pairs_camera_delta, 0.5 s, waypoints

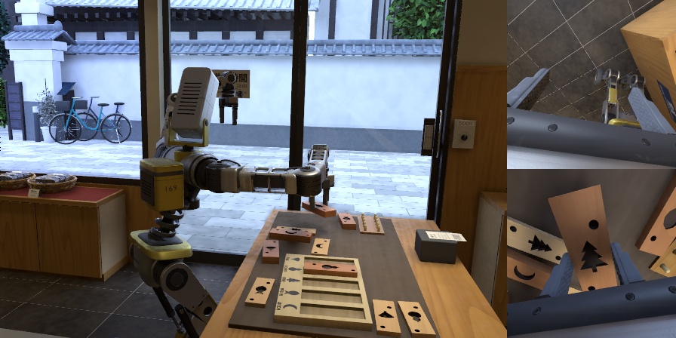R 251 142 1716, 1 98 21, 88 -11 46, 51. L -124 -230 2171, -2 98 19, 55 16 -82, 110. Base. Camera 1403, 2 -98 -19

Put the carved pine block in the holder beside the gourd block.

R: position x=-10 y=+28 z=-149 rotation rx=+0.0 ry=+36.2 rz=+6.3 grip=-10 | L: position x=+0 y=+0 z=+0 rotation rx=+0.1 ry=+0.0 rz=+0.0 | base forward=+0 left=+0 turn_left=+0.0
